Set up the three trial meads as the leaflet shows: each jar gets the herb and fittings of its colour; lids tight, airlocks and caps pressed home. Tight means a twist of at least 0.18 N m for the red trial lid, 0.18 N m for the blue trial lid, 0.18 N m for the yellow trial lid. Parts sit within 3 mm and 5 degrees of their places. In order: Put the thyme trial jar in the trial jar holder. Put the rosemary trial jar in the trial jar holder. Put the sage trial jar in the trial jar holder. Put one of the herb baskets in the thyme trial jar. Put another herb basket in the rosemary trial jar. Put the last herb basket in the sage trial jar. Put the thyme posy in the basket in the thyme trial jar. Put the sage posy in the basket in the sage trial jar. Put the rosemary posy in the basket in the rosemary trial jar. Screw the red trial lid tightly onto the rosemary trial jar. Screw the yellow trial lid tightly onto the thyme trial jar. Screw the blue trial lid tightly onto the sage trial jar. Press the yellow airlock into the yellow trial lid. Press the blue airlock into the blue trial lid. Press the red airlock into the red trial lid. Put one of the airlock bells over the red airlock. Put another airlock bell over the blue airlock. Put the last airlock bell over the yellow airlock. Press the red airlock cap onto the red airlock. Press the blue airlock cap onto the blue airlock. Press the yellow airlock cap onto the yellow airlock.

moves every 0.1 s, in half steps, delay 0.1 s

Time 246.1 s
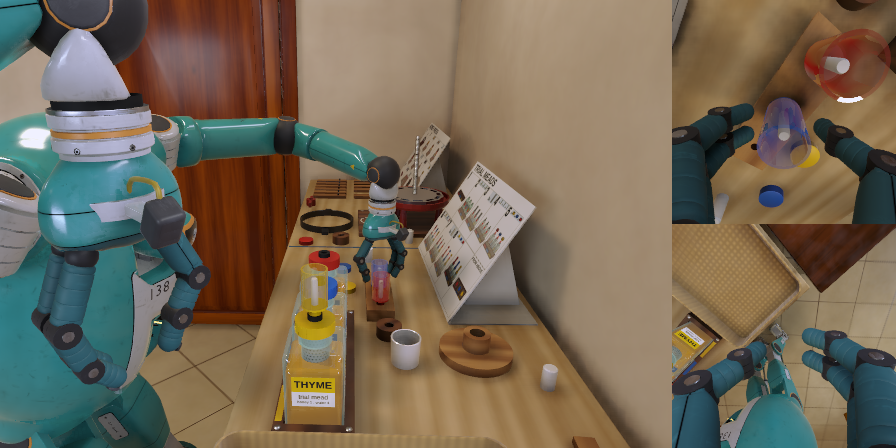C520 R463555326500600500434500424031t500475645i512524646m488524646e394512302 L523620499500600500415500447054t500536645i512465646m488465646e466550544

hold
hold
Lt500493500i500507500m500507500
Lt500489500i500512500m500512500
Lt500489500m500512500
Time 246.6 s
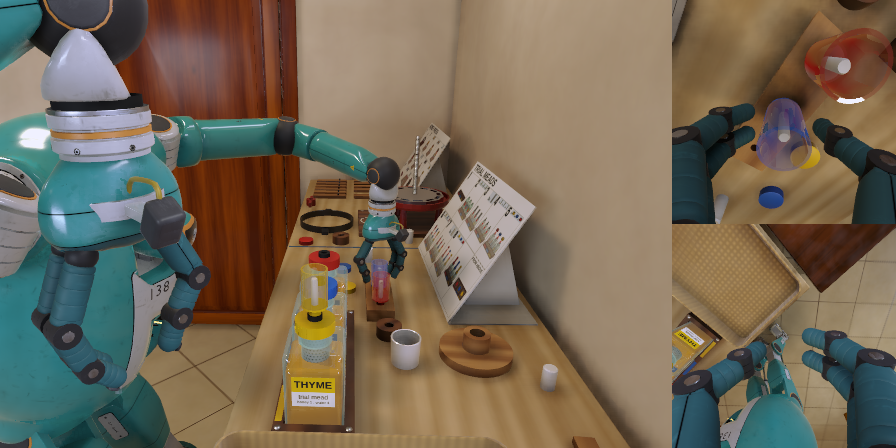C520 R463555326500600500434500424031t500475645i512524646m488524646e394512302 L523621499500600500415500447044t500531645i512470646m488469647e466550544

Lt500489500i500511500m500512500
Lt500494499i500505499m500505499
Lt500483494i500513496m500512496
Lt500472487i500521492m500521492
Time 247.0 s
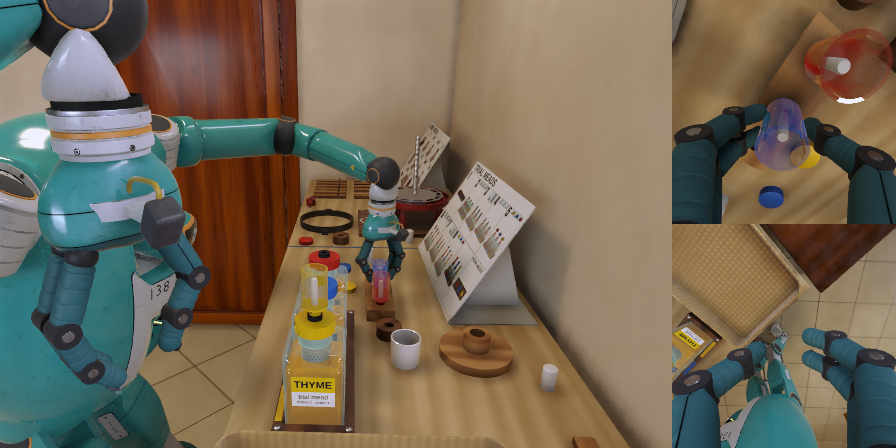C520 R463555326500600500434500424031t500475645i512524646m488524646e394512302 L523621499500600500415500447031t500525645i512477647m488477647e466550544

Lt500470486i500523491m500523491
L500488500t500469485i500525490m500525490
L500464500t500470486
L498436498
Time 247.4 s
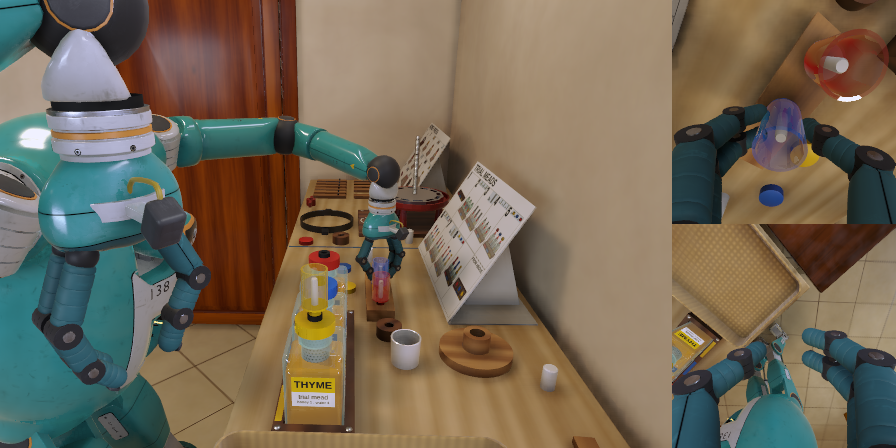C520 R463555326500600500434500424031t500475645i512524646m488524646e394512302 L523617499500600500415500447028t500522644i512477646m488477646e466548545

L495414493
L490406480e501452496
L482414456e507456487
L474426438e513464478
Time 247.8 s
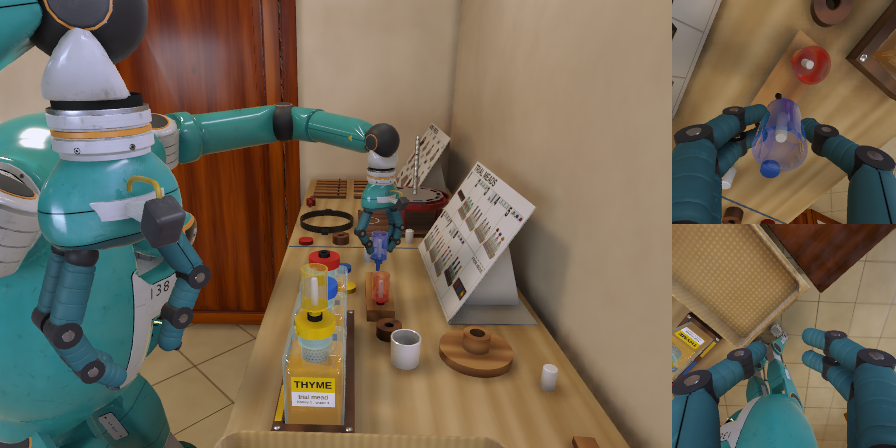C520 R463555326500600500434500424031t500475645i512524646m488524646e394512302 L522600496500600500415500447028t500522644i512477646m488477646e466541545

L468434426
L467436422500500500500
L467442422
L465442420
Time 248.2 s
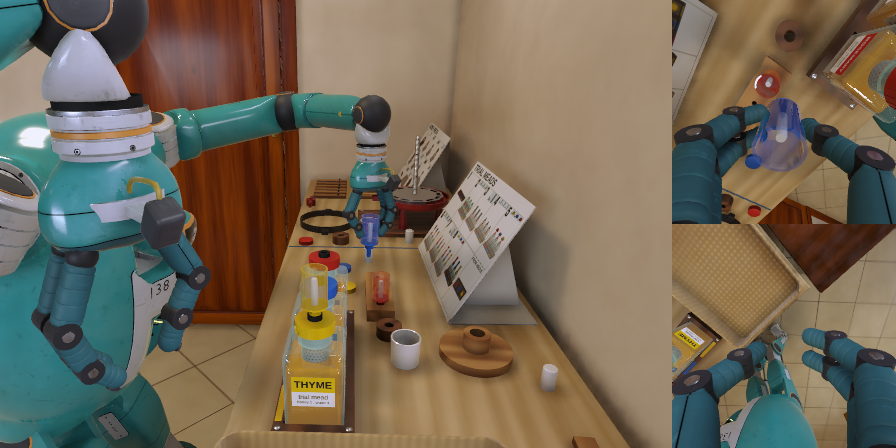C520 R463555326500600500434500424031t500475645i512524646m488524646e394512302 L515586479500600500415500447028t500522644i512477646m488477646e469534539

L465444420
L464446417
L466448418
L466448418
